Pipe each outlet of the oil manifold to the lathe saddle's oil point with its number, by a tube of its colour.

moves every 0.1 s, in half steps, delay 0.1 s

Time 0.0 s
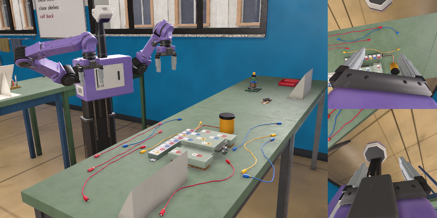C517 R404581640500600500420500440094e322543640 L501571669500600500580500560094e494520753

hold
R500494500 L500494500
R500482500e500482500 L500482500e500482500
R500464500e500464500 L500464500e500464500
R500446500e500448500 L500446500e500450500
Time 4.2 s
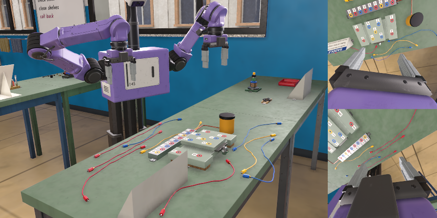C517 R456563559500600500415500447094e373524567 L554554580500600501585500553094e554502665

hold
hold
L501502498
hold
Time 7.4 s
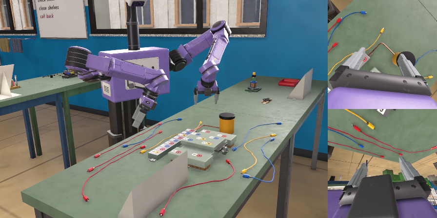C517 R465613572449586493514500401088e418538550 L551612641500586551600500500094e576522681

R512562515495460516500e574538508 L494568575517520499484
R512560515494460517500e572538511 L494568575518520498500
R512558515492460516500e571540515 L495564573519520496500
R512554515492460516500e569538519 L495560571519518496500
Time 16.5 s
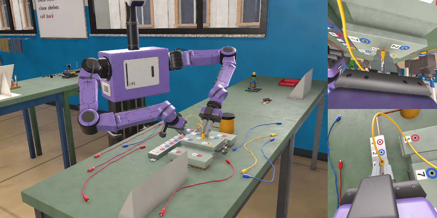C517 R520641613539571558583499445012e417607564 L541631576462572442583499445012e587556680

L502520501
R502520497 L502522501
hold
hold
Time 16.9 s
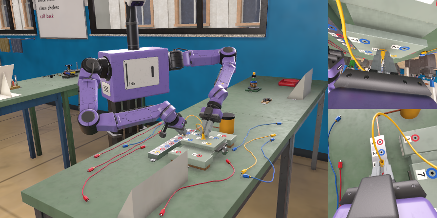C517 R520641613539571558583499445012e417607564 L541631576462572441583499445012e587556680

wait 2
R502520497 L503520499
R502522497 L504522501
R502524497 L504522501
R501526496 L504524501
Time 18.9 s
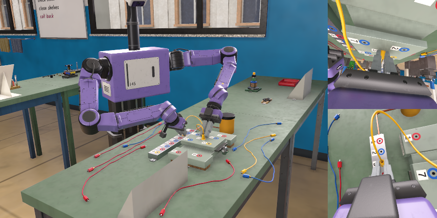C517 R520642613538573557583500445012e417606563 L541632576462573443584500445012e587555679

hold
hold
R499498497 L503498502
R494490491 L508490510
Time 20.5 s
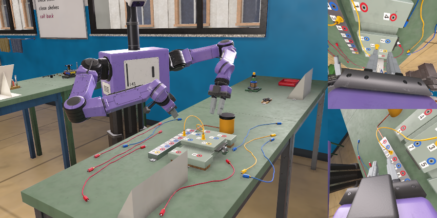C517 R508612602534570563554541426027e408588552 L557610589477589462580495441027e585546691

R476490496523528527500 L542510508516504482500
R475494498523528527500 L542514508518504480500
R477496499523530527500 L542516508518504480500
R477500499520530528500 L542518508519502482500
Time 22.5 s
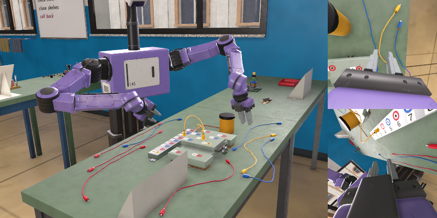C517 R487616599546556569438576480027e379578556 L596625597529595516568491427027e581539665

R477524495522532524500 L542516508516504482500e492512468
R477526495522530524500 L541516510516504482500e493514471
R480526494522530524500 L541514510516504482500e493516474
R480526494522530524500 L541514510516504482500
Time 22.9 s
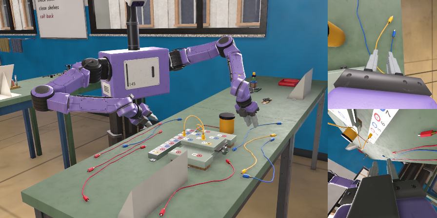C517 R483620598551554567425566504027e372577559 L604629598539588525566492425027e580541659

R478526493524532523500 L541516510518504483500
R478526493524532523500 L541516510518504480500
R477528495525532524521 L541514510518504480521
R478528493524530523500 L541514510516504482500
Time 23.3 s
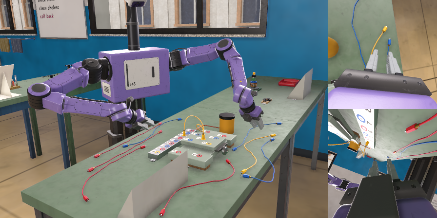C517 R479625597556552564419552529027e367575562 L611632600549580534563494423027e578544653

R478530493524530523500 L539514509518504483500
R478528493525530521500 L539514509518504483500
R478528493526532522500 L538512508516504482500
R481526492525532521500 L536512507516504482500
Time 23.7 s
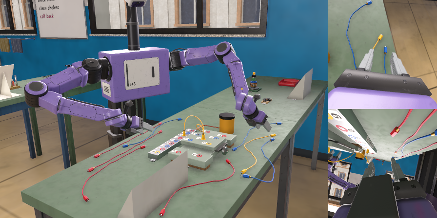C517 R475630595561551561421534551048e363574565 L619634602558570541561496421048e576547647

R481526492525532521500 L535510509516504482500e490534475
R483524494525530521500 L532510509516504482500e490532479
R484522495525528521500 L529510507515504484500e489530481
R489518495521524516500 L524508506514504485500e489528481
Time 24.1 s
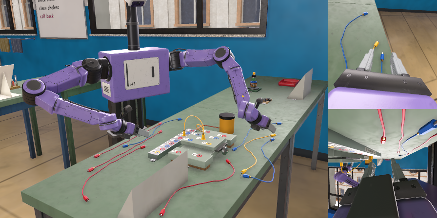C517 R472635594566550556430514570048e360572568 L625636604566558547559498419048e574553643

R491514496514518512500 L517506504509502489500
hold
R497502501 L503500502
hold
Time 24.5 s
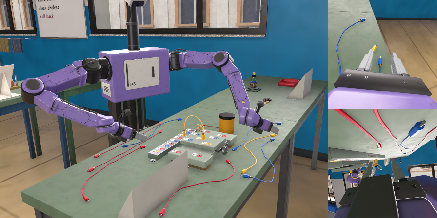C517 R470638593568550553438500579048e358571569 L629638605571550550557500418048e572557640

L502500501
hold
R498508499500500500478 L501508498500498500478
R499526497503498499500 L501526498500490500500
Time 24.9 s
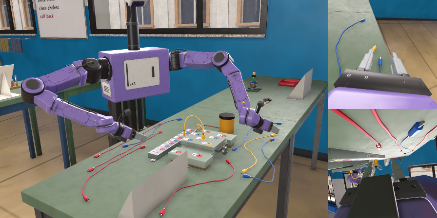C517 R470638593568551553438500579048e358571569 L629638605571550550557500418048e572557640

R499542497 L501542498500484500500
R499544497 L499546497
R498538499 L498540499
R499528502 L499528502
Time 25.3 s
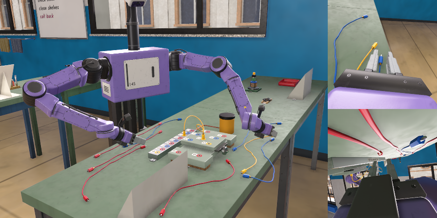C517 R470644593568550554438500578026e360574568 L629644604567550555563500422026e569564636

R499520502 L499520502500500500500
R499514502 L500514500
R500510500 L500510500
hold
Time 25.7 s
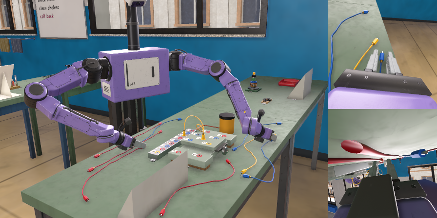C517 R470648593568550554438500578026e361576567 L629648605567550555564500423026e568568635

R500502500
hold
hold
R500500500500498500474 L500500500500500500474
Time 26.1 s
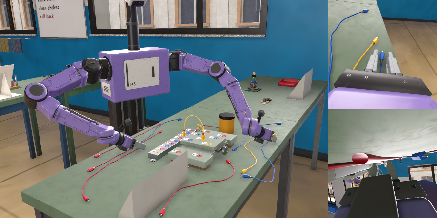C517 R470649593568550554438500578026e362576567 L629649605567550555563500423026e568569635

hold
hold
hold
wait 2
L500492500
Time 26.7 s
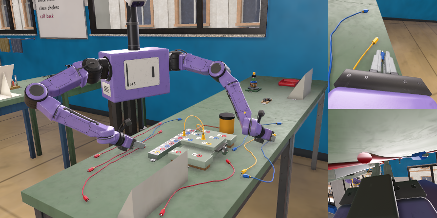C517 R470649593567550555437500578012e362577567 L629649605567550555563500423012e568569635

L500482500500498500500
L500470500500494500500
L502464504500492500500
L512464518500490500500e514480512
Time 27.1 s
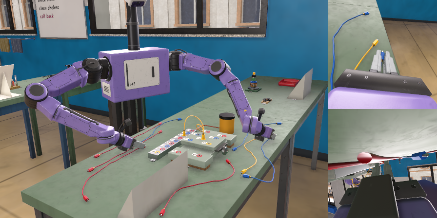C517 R470649593567550555437500578012e362577567 L629644605566550557565500424012e568566635

Re497504505 L524470537500490500500e527478525
L537478557500488500500e531478540
L546482573500488500500
L552486584500488500500
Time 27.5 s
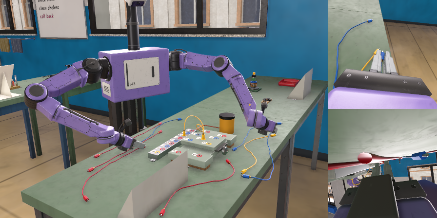C517 R470649593567550555437500578012e362577567 L633640612562550560570500428012e572563639

L556488589500488500500
L559490596502490501500
L561492600502490501500e534492561
L565492602501490498500
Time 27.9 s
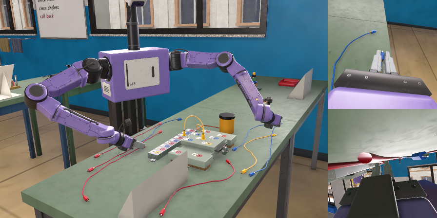C517 R470649593567550555437500578012e361577567 L644638628558550565575500433012e578559648

L564494604500488500500
L565494602500488500500
L563496601500488500500
L562496598501490498500e516510549
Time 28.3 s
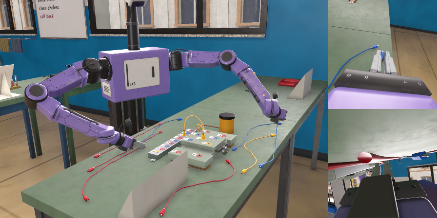C517 R470649593567550555437500578012e361577567 L655637647552550569579501439012e583558659

L559496596501490498500
L556496589500490500500
L552498582500490500500
L543496569500492500500
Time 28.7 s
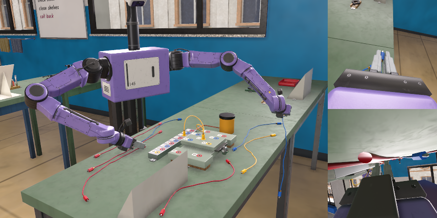C517 R470649593567550555437500578012e362577567 L666636665548550572583500445012e585560667

L535498556500494500500
L521498533
L509498515
hold
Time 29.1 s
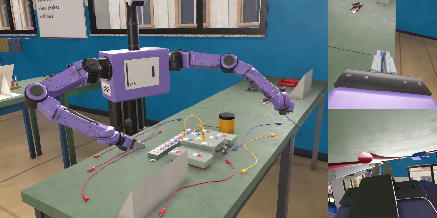C517 R470649593567550555437500578012e362577567 L672636674545550574585501448012e585564669

hold
hold
hold
hold
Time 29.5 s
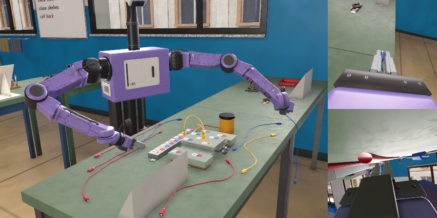C517 R470649593567550555437500578012e362577567 L672636674545550574585500448012e586563670

hold
hold
hold
hold
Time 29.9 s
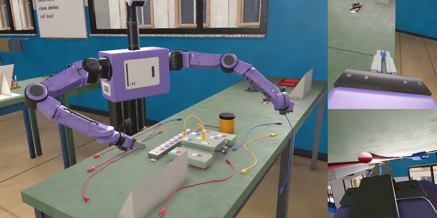C517 R470649593567550555437500578012e362577567 L672636674545550574585500448012e586563670

hold
R500492500496498499500 L482496491496500502500
R499484502492494497500 L463492480492500505500e505466532
R499472502486486496500 L443486470485500509500e507448548
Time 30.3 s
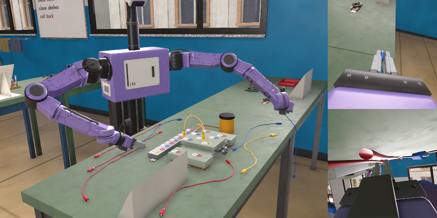C517 R470648593567550554437501577012e361577567 L670636673545551573585500447012e586563670

R497464501481480492500 L429482466481500511500
R502460497475474491500 L419480459479500515500
R508460491472472489500 L410478455480498516500
R517464485471470490500 L405478452480498516500e498464551
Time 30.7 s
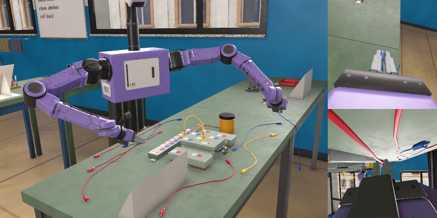C517 R470641593563554556428514568012e360575567 L657632666542562566585500447012e587552680

R519466482471470490500 L400478449480498516500
R523466479471468490500 L398478448479500515500
R521468478469470489500 L394476447479500515500
R525470476469470489500 L392476446479500515500e493482536
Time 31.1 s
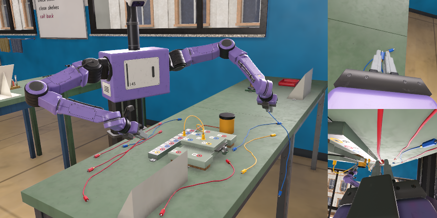C517 R474635589555561557418530548012e364574564 L639628657536574557585500447012e586546689

R526472474469470489500 L390474445480500516500e494486527
R527472473469470489500 L389476444480498516500e494486520
R527470473469470489500 L389476444479498517500e494484513
R527472473471470490500 L387478443477498516500e495484508
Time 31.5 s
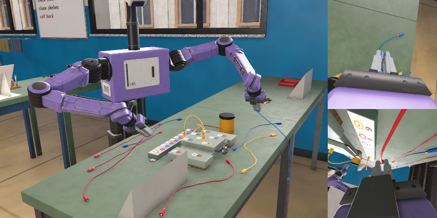C517 R479629584549569554413545521012e370574559 L617623645528585545584500447012e584542695

R527472473471470490500 L387476443477500516500e495484504
R529474471469470489500 L385476442479500515500e495482497
R529474471469470489500 L386476440480500516500e497480491
R530474469469470489500e536500481 L384480441479500517500
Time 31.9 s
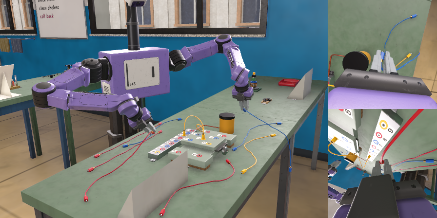C517 R484625580544575549414551499012e375573556 L599619636522591534584500446012e583540695

R529474471469470489500e540502483 L385480439477500516500
R529478471469470489500 L384482441477500516500
R530478472471470490500 L384480441477500516500
R530480469471470490500 L384482441477500516500
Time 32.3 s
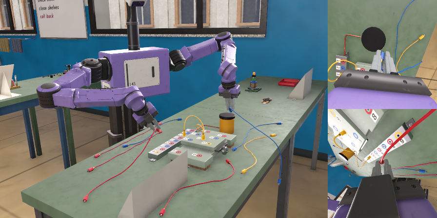C517 R489621574541581542421554472012e382573553 L579615624514597521584500446012e583536692

R530482469469470489500 L383484438477500516500e493480460
R530486469470470488500 L383486438477500516500e492482454
R529490471470470488500 L382488440479500517500e493484452
R529494471469470489500 L384488441477500516500e489484447
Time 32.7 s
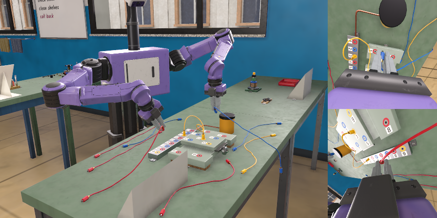C517 R495618569539585534432552448012e389572550 L558613613505600508584500446012e581532685

R529496471469470489500 L385490439477500516500e488486445
R529498471469470489500 L385494439477500516500e488488442
R527500470469470489500 L386498440477500516500e486492438
R527502470469470489500 L388504441477500516500e484494437
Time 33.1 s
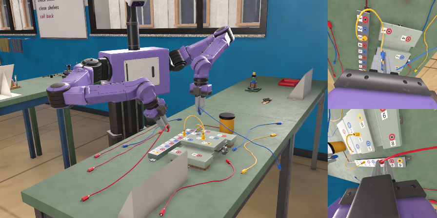C517 R500617563539588525448544427012e394572549 L538611602497600495584500446012e579528675

R526506471469470489500 L390510442477502516500e481498435
R526508474471470490500 L393520444477502516500e478502431
R526510474471470490500 L398530448477500516500e478510428
R524514475469470489500 L406542450477500516500e479518429
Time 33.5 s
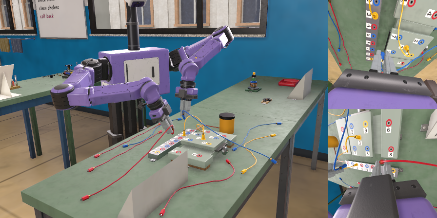C517 R505618558541590516467531411012e398574548 L518613592488598481583500445012e576527663

R523518476469470489500 L414556453477500516500e479528429
R518524480469470489500 L426572459477500516500e482542433
R514532485469472489500 L438582467477500516500e491556441
R508544491473474490500 L460580481479502515500
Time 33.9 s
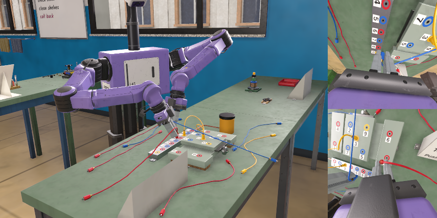C517 R509622554545589507487514402012e400576548 L504624584480593469584500445012e572531650

R502552497477478492500 L478570493481502514500
R498548499483484494500 L490554501486502510500
R499536502489490495500 L495540504
R499520502 L496524502496500502500
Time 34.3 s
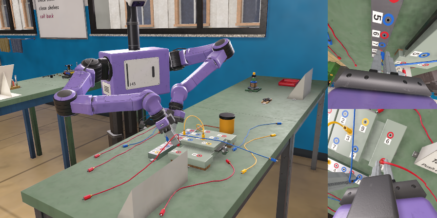C517 R510631553550587501501501400012e399581550 L500636582473587459583500444012e574544645

R497510501498498499500e498510503
Re498510503
hold
R500498500
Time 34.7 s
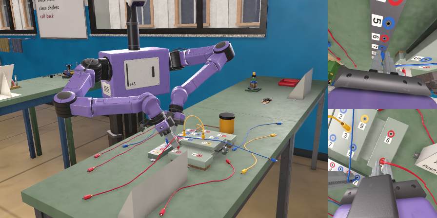C517 R510633553550587501501500400012e398582550 L500638582473587458583500445012e574545645

hold
R500506500500498500500 L496506502
R500512500 L495512504
R500516500 L495518504501502503500
R500514500 L496518502
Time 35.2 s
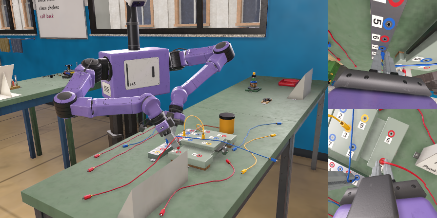C517 R510634553550587501502500400012e398583551 L500639582473587458583500445012e574547645

R499514502 L496516502
R499516502 L497516501
R497518501 L497518501
R498520499 L499522502501500498500
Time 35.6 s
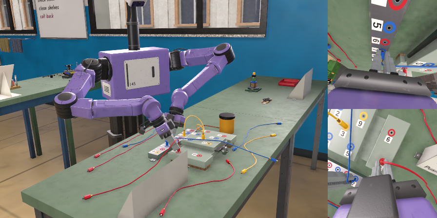C517 R510636553550586501502500400012e398584551 L500641582471586458583500444012e575548645

hold
L498518499
hold
hold
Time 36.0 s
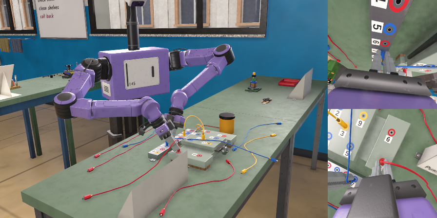C517 R510636553552586500502499400012e398584551 L500642583472586457583499444012e575550645

R498516499
hold
R498520499 L499518497
R497524498 L501520498
R497526498 L501522498
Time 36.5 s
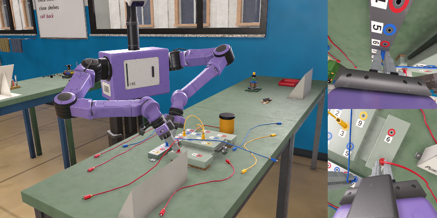C517 R510636553552586500502499400012e398584551 L500642583472586457583499444012e575550645

R497526498 L502524497
R498526496
hold
R498526496
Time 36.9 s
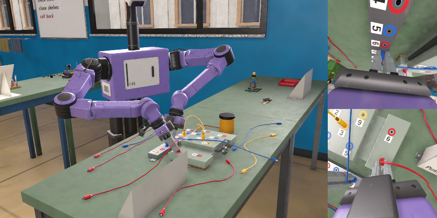C517 R510637553552585500502499400012e398585551 L500643583471585457583499444012e575551645

hold
hold
R497512498 L500510500
R497500501 L499502502
R497498501 L499500502
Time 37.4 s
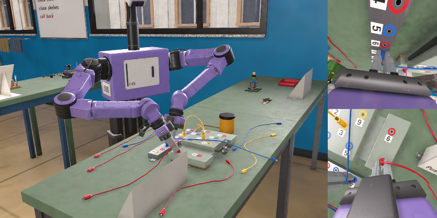C517 R510637553552585501502499400012e398585551 L500643583472586457583500444012e575551645

hold
hold
R497498501499500502515 L499500502500500500515
hold
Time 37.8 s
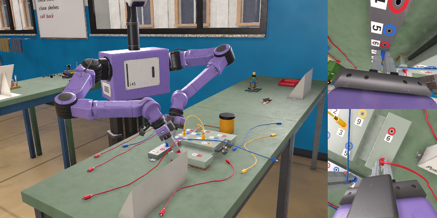C517 R510637553550586501502500400012e399584551 L500643583472586458583500444012e574549644

hold
hold
R500498500 L500498500
R496490499e492502502 L502490504
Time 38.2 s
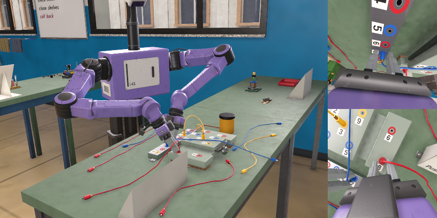C517 R510637553550587501502500400027e399584551 L500643583472586458583500444027e574549644

R487476498 L508476510501502498500
R474456500498498506500 L515454521502504494500
R464436500496496514500 L521434530503510488500
R461414501492492523500e503446485 L524416533507516478500e488404533
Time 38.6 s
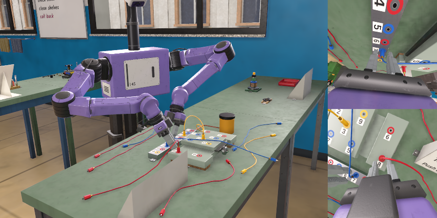C517 R507632553548588501503499400027e397582551 L502637585473587459582499443027e575545646

R460406500489488531500e515440484 L526406529510522473500e477398535
R456418488489488536500e520440484 L537412517514524468500e477412535
R448440473488488537500e518444488 L552426505514526468500
R440464461486488539500e510454492 L569442490514526468500
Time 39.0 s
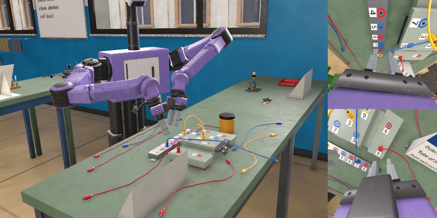C517 R499616552531595497510494401027e398572548 L507621590483593468573490432027e572528653

R436482451486486539500e508464495 L582454480512526467500
R432498444486486539500e497474498 L592466472512526467500
R428508439488486537500e496480499 L598474466512526467500
R426516435488488537500e493484500 L604484461512526467500
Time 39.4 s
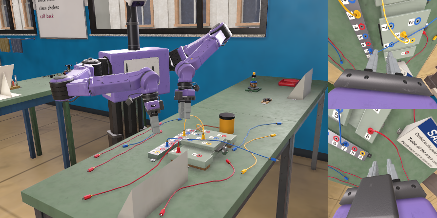C517 R487613543509599490520488403027e399565547 L522613587498597476558482420027e572523658

R425520432486488539500e493488500 L608488458512526467500
R423524431486488539500e497496501 L609496457512526467500
R422526430486486539500e494500501 L612502456512524467500
R423530428488488537500e492504502 L613512455512524467500
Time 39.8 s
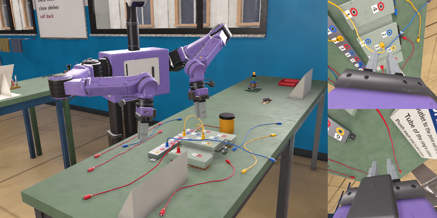C517 R474617530487597482531486406027e397563547 L542611579514598483540479411027e571524657

R423532428486488536500e492506502 L614520453510526466500
R423532428486488536500e493514503 L613530452510526466500
R423532428485486538521 L615536451510526466537
R424534429485486538500 L613540452510524466500e494536458
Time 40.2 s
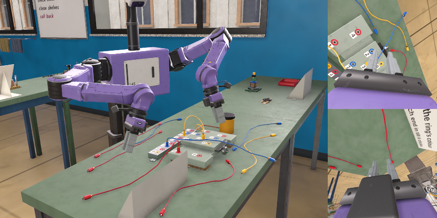C517 R460622517467590472542487410027e396564547 L562615571531594487521480404027e571528651

R424536429486488536500 L612546453510526466500e495548461
R426534430486488536500 L609546454510526466500e494552462
R427532433488488537500 L607548453510526466500e492552461
R430532435486486536500 L603548455510526466500e489552462
